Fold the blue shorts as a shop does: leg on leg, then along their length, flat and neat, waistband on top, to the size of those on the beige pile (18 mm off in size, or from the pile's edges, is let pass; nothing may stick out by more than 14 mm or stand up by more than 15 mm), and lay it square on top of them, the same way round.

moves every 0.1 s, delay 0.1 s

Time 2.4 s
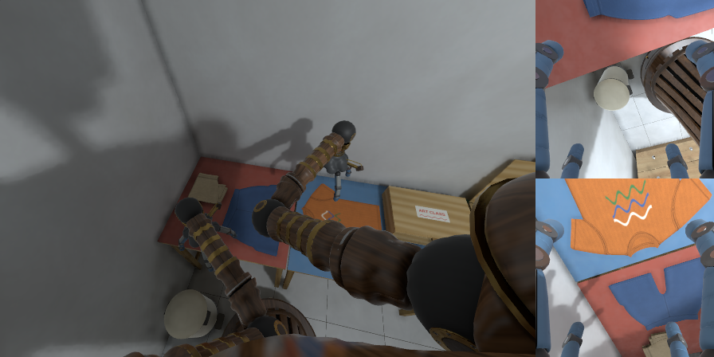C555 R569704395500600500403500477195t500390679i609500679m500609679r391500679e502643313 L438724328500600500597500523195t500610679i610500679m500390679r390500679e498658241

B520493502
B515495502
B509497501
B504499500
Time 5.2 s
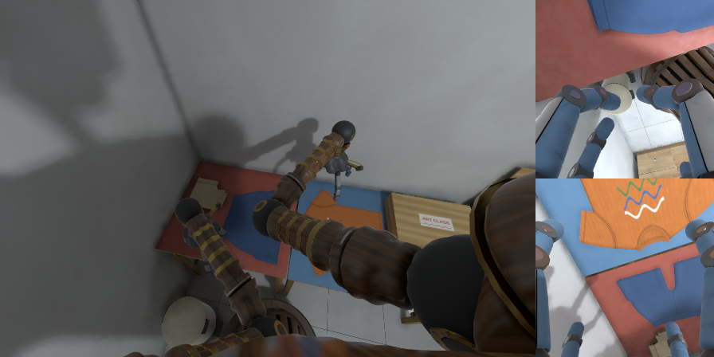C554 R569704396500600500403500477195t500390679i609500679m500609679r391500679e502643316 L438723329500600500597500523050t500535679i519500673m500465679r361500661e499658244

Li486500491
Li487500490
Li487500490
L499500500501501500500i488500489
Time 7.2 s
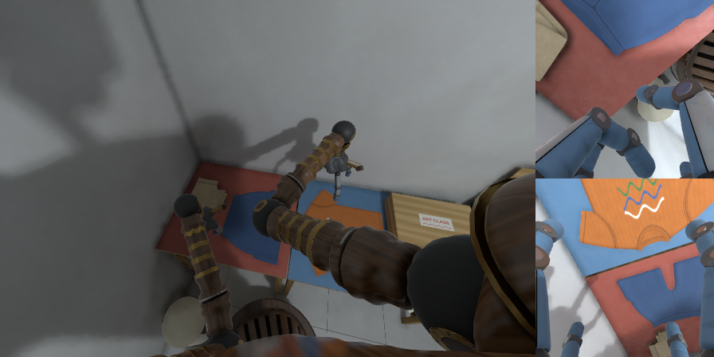C554 R569704396500600500403500477195t500390679i609500679m500609679r391500679e503643316 L434724342497599513596506474050t500535679i474500614m500465679r361500661e473671236

L500497511503516501500e466509499
L501497511503516501500e465508500
L501497510503517501500e464507501
L502497509503517501500e463505502
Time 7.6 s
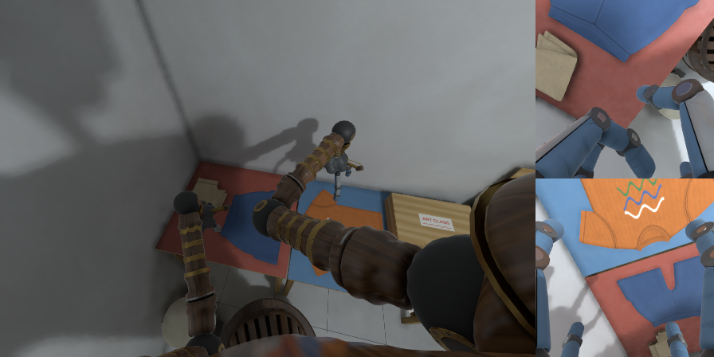C554 R569704396500600500403500477195t500390679i609500679m500609679r391500679e503643316 L435722348499598518587509452050t500535679i474500613m500465679r361500661e460675236

L502496509502517501500e461504504
L503496509502518501500e460503506
L503496508502518502500
L504495508501519502500
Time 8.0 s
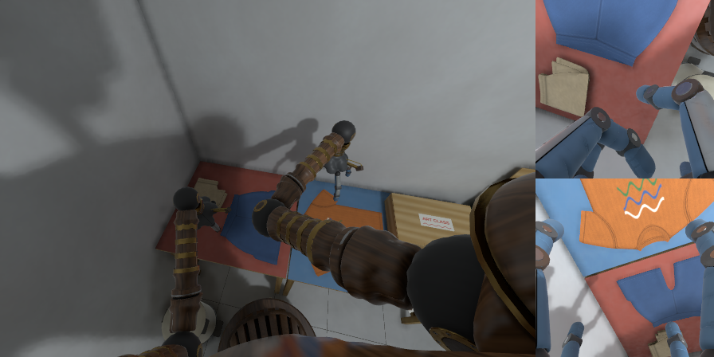C554 R569704396500600500403500477195t500390679i609500679m500609679r391500679e503643316 L436721353501598520570513430050t500535679i474500613m500465679r361500661e445676237

L503495507501519501500
L503495506501518501500
L504495505500518502500e459494512
L505494504500519502500e457492515
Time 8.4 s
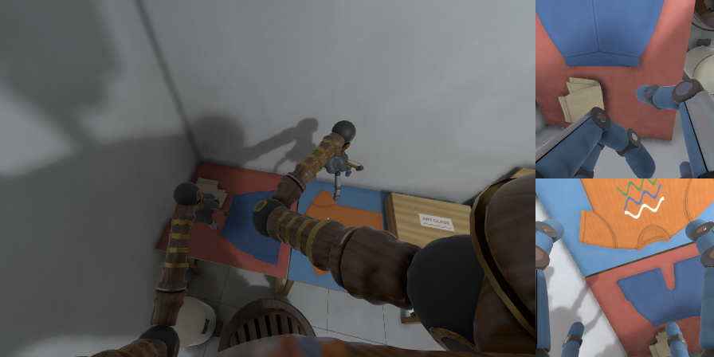C554 R569704396500600500403500477195t500390679i609500679m500609679r391500679e503643316 L438719356504598520547516413050t500535679i474500613m500465679r361500661e429676240

L504494504500518501500e460491516
L504494504499518501500e463489517
L503494503499517502500e465488518
L504493502499517502500e467487519
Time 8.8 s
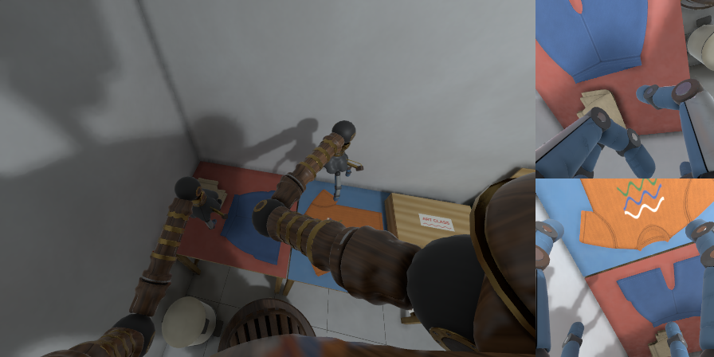C554 R569704396500600500403500477195t500390679i609500679m500609679r391500679e503643316 L440717359506598518521516404050t500535679i474500613m500465679r361500661e413672246

L504493502499517502500e469486520
L503493502498516501500e472484520
L503493501498515501500e474484521
L502493501498515502500e475484521
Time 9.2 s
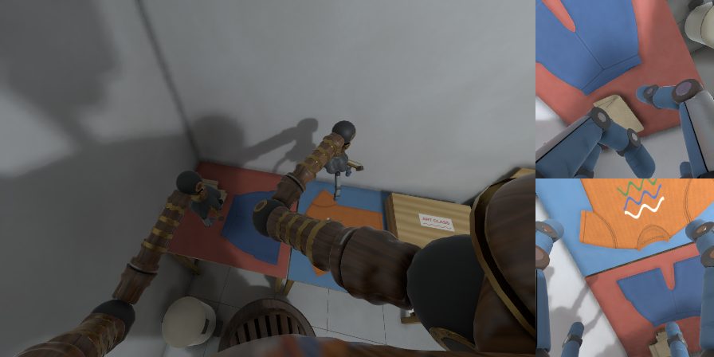C554 R569704396500600500403500477195t500390679i609500679m500609679r391500679e503643316 L441714360506599514496514401050t500535679i474500613m500465679r361500661e400667254

L502493501498515502500e477483521
L501492501498513502500e479482520
L501492500498512502500e482483520
L501492500498512502500e483483519
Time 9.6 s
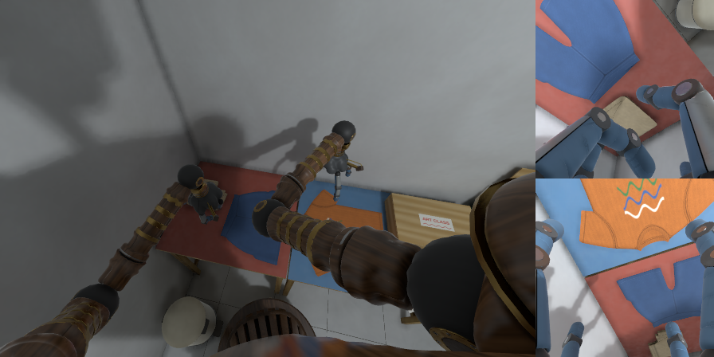C555 R569704396500600500403500477195t500390679i609500679m500609679r391500679e503643316 L442711360505599510474511404050t500535679i474500613m500465679r361500661e390659262

L501493500498512501500e485483519
L501493500498510501500e487483518
L501493500498509502500e489484518
L500493500498509502500e490485517
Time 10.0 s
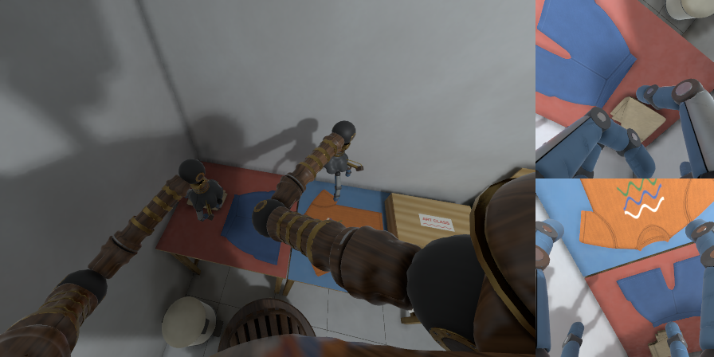C555 R569704396500600500403500477195t500390679i609500679m500609679r391500679e503643316 L442708360504600506458507410050t500535679i474500613m500465679r361500661e383652270

L500493499498508501500e491486516
L500493499498507501500e493487514
L500494500498507501500e495488513
L501495500498506501500e496489512
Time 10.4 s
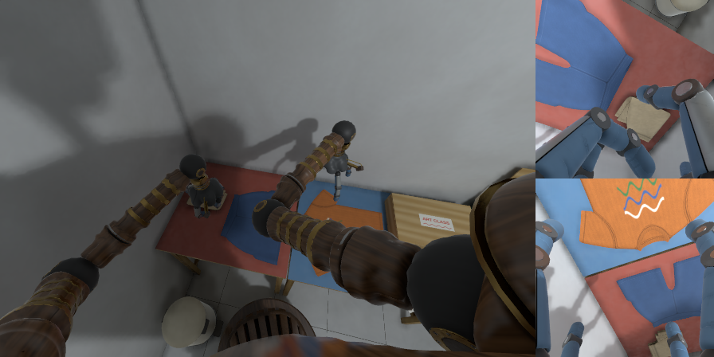C555 R569704396500600500403500477195t500390679i609500679m500609679r391500679e503643316 L442706361502600502447503415050t500535679i474500613m500465679r361500661e378646275

L501495499499505501500e496490511
L500496499499503501500e496492509
L500497500499502501500e498494508
L500497500499502500500e499495506
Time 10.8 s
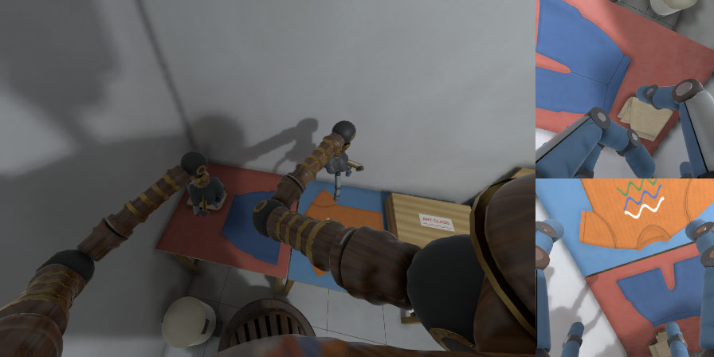C555 R569704396500600500403500477195t500390679i609500679m500609679r391500679e503643316 L442704361500600500441500419050t500535679i474500613m500465679r361500661e376642279

L501498499500502500500e499496504
hold
hold
L500499499
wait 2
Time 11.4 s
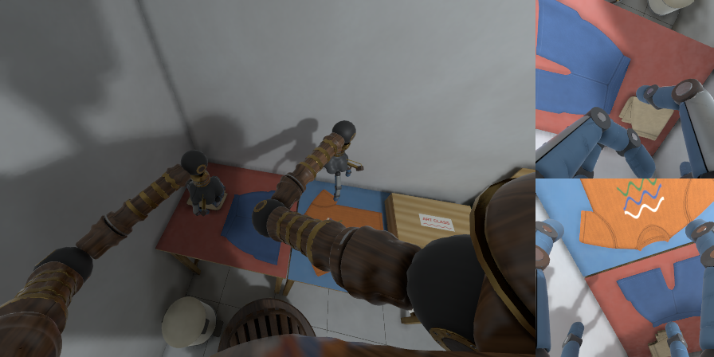C555 R569704396500600500403500477195t500390679i609500679m500609679r391500679e503643316 L442703361500600500440500420050t500535679i474500613m500465679r361500661e376641280

hold
L501499499
L502499499
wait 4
R502499500500501500500
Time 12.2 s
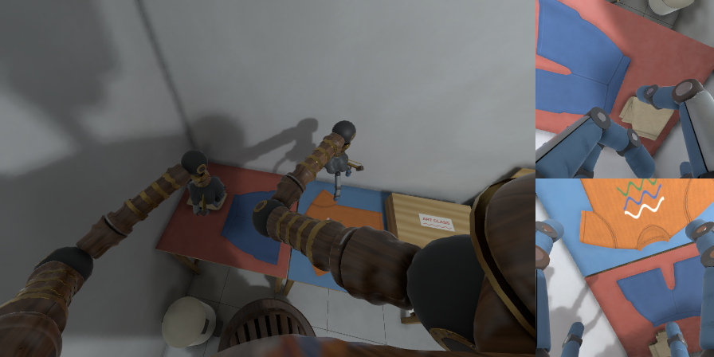C555 R569704396500600500403500477195t500390679i609500679m500609679r391500679e503643316 L442703361500600500440500420050t500535679i474500613m500465679r361500661e376641281

R503498501501503500500e506503500
R505497503502505499500e510508497
R507496504503506499500e513511497
R507496505503508499500e515512496
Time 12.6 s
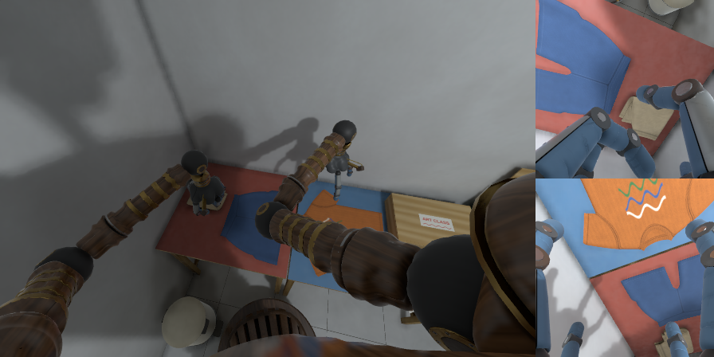C555 R571703397501600502402502482195t500390679i609500679m500609679r391500679e505645315 L442704361500600500440500420050t500535679i474500613m500465679r361500661e376641281

R507497505503509499500e518514494
R505497505504510500500e521516492
R504498503504511500500e523518491
R501500502503511500500e524518489
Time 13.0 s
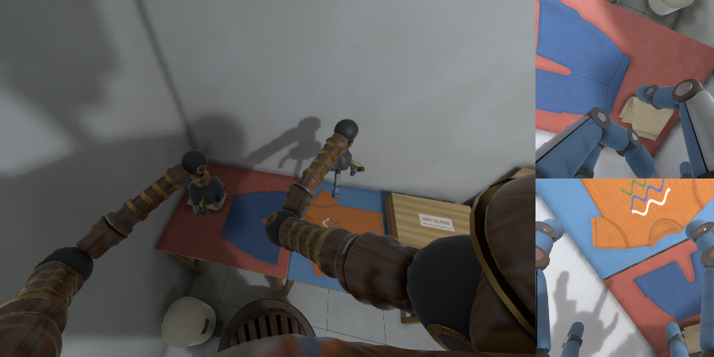C555 R573702400504600506400504499195t500390679i609500679m500609679r391500679e515654310 L442704361500600500440500420050t500535679i474500613m500465679r361500661e376641281

R498503499502510501500e525518487
R496505496502510502500e525518485
R494508493501510502500e525518484
R491510490500510502500e525516483
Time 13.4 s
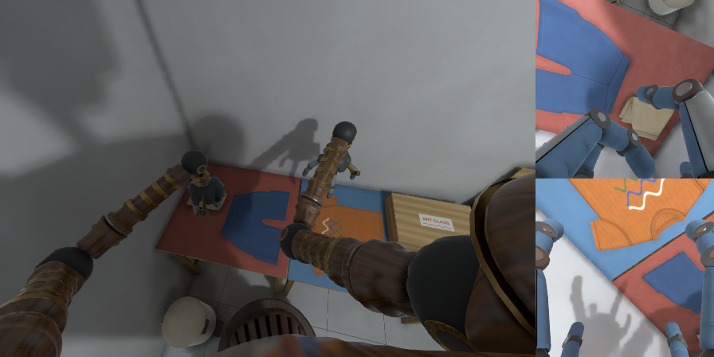C555 R572703400504600508401503514195t500390679i609500679m500609679r391500679e523660305 L442704361500600500440500420050t500535679i474500613m500465679r361500661e376641281

R489512487499510502500e523514483
R488514484498509503500e521512483
R487515482497507503500e520511484
R488514482497506503500e517509485
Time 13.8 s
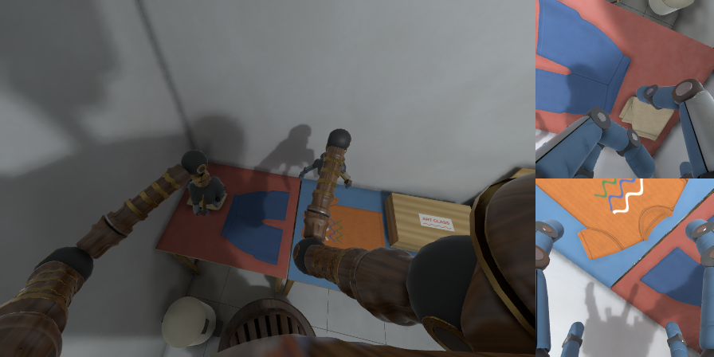C554 R566709394502600505404501528195t500390679i609500679m500609679r391500679e534667296 L442704361500600500440500420050t500535679i474500613m500465679r361500661e376641281

R489513482497506503500e514507487
R490511483497505502500e511505490
R492509486497504502500e509503493
R495507489497503502500e506502497
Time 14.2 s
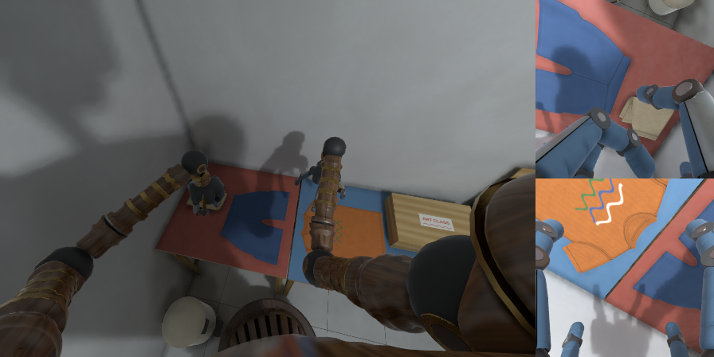C554 R561715387500600500407500536195t500390679i609500679m500609679r391500679e541671288 L442704361500600500440500420050t500535679i474500613m500465679r361500661e376641281

R497504493
R499501497
hold
hold
hold
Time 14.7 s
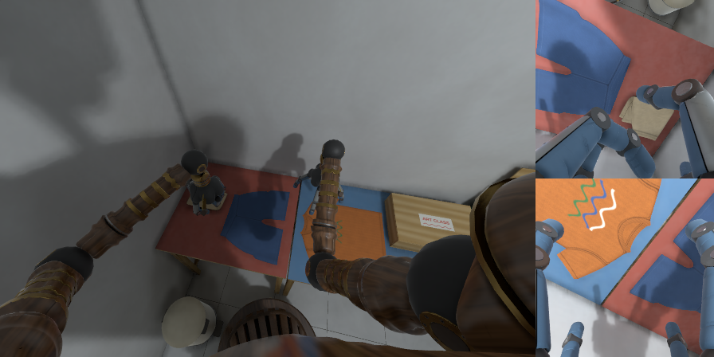C554 R560717384498600498408499538195t500390679i609500679m500609679r391500679e543672286 L442703361500600500440500420050t500535679i474500613m500465679r361500661e376641281

hold
R500498498
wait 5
R501499500
R500498501501501500500
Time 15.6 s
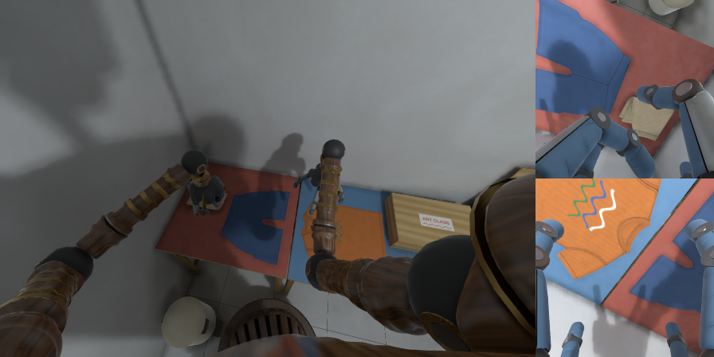C554 R560716384498600498408499538195t500390679i609500679m500609679r391500679e543672286 L442703361500600500440500420050t500535679i474500613m500465679r361500661e376641281

R499497502
R499497502501500501500
R499497503502500501500e503499503
R499497503e505500502
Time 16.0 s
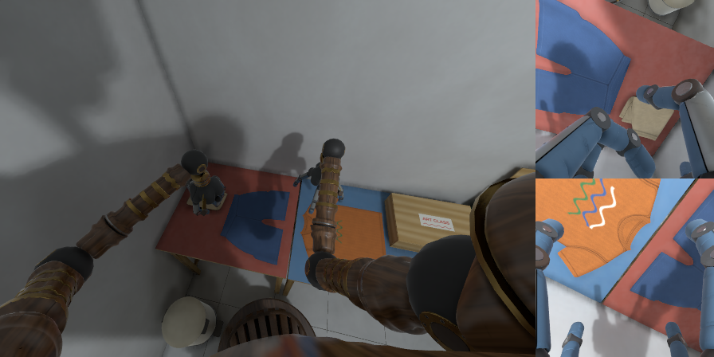C554 R560716385498600499408498539195t500390679i609500679m500609679r391500679e542672287 L442703361500600500440500420050t500535679i474500613m500465679r361500661e376641281

R499496504502501501500e503499504
R499495505502501501500e502499504
R498495505503500501500e502499504
R498495506503500502500e503499504
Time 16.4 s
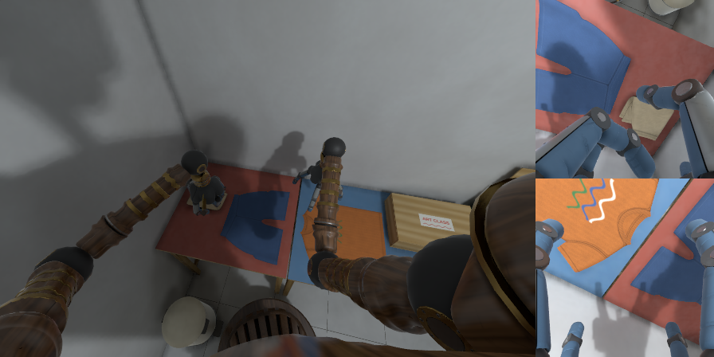C554 R559714388497600502408496539195t500390679i609500679m500609679r391500679e544672287 L442704361500600500440500420050t500535679i474500613m500465679r361500661e376641281

R498495506503501502500e504499505
R497494507503501502500e504499505
R497494507503501502500e504499504
R497493507503501502500e504499504
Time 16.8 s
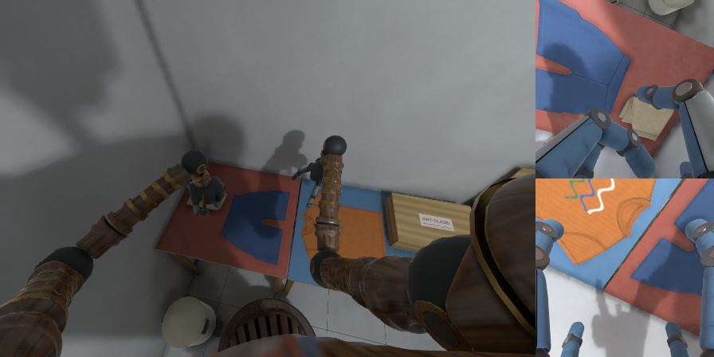C554 R558712391495600506409492540195t500390679i609500679m500609679r391500679e546672288 L442704361500600500440500420050t500535679i474500613m500465679r361500661e376641281

R497493507503501502500e505499504
R496493507503501502500e506499504
R496493507504501502500e506500503
R495493507504500503500e506500503
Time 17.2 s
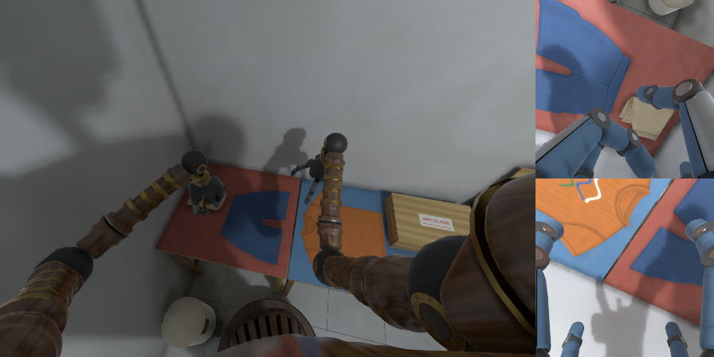C554 R556709395492599511410488541195t500390679i609500679m500609679r391500679e549672289 L442704361500600500440500420050t500535679i474500613m500465679r361500661e376641281

R495493506503501503500e506499503
R495493506503501503500e507499503
R494493506503501503500e507500502
R494494505503501503500e508500502
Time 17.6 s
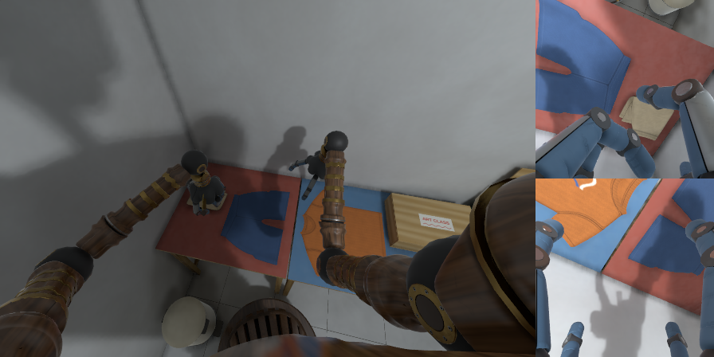C554 R553707399488598516411483541195t500390679i609500679m500609679r391500679e552672289 L442704361500600500440500420050t500535679i474500613m500465679r361500661e376641281

R494494505503501504500e508499502
R493494504503500504500e508499501
R492494503503500504500e508500501
R492494502503501504500e508500501
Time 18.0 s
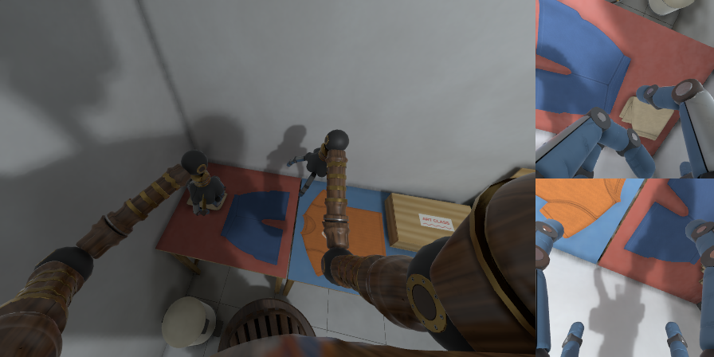C554 R550704402484597520412477542195t500390679i609500679m500609679r391500679e555672289 L442704361500600500440500420050t500535679i474500613m500465679r361500661e376641281

R492494502502501504500e508500501
R491494502502501505500e509499502
R490493502502501505500e509499502
R489493502502502505500e509499502
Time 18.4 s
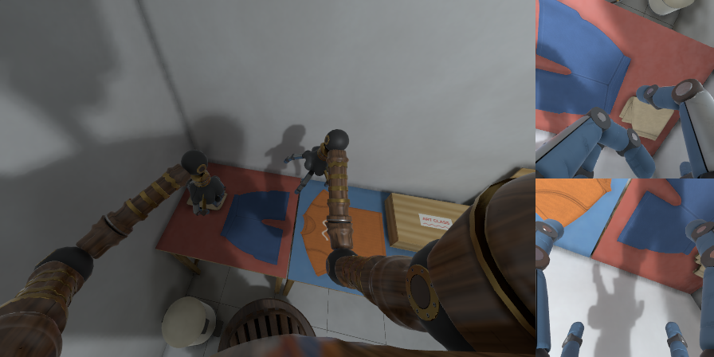C554 R546702403478595523414470542195t500390679i609500679m500609679r391500679e559672289 L442704361500600500440500420050t500535679i474500613m500465679r361500661e376641281

R488492502502502505500e509499502
R488491501501502505500e510498503
R488490501501503505500e511498505
R487489502501503505500e511498505
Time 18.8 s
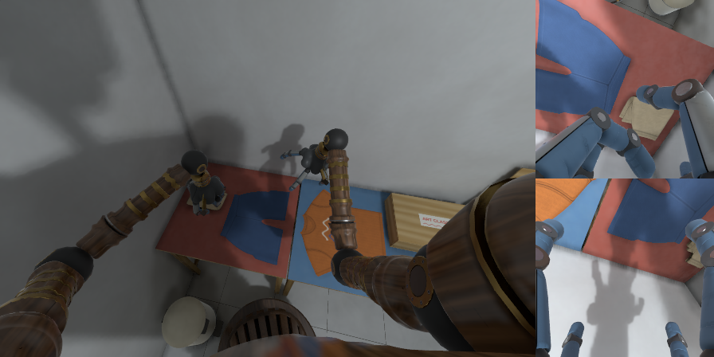C554 R541698405473592526418463544195t500390679i609500679m500609679r391500679e563672289 L442704361500600500440500420050t500535679i474500613m500465679r361500661e376641281

R487488501500504505500e512497506
R487488501499504504500e514496507
R488489500499504504500e515496507
R488491498499505504500e515496505
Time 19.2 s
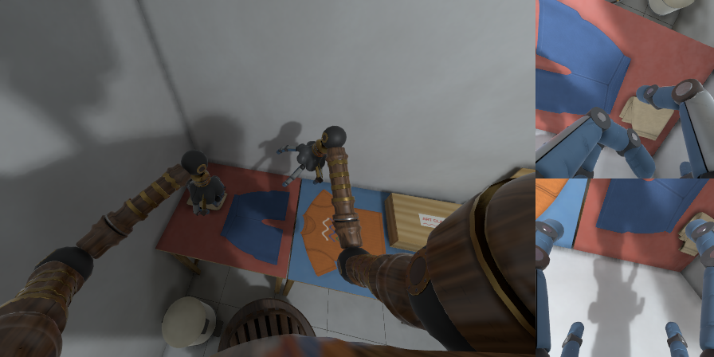C554 R535694406468591528423458549195t500390679i609500679m500609679r391500679e568671290 L442704361500600500440500420050t500535679i474500613m500465679r361500661e376641281

R489491496498505504500e516496505
R490492495498505504500e518495506
R491493494497506503500e519494506
R492494494496507502500e520493508
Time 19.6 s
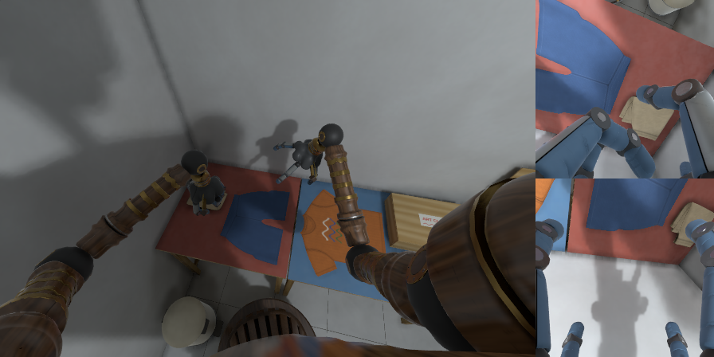C554 R529690405466590529430455556195t500390679i609500679m500609679r391500679e575669291 L442704361500600500440500420050t500535679i474500613m500465679r361500661e376641281

R494496492496507502500e521493508
R496498491496507501500e523492507
R497500490495508500500e523491507
R500502488495508500500e524490507
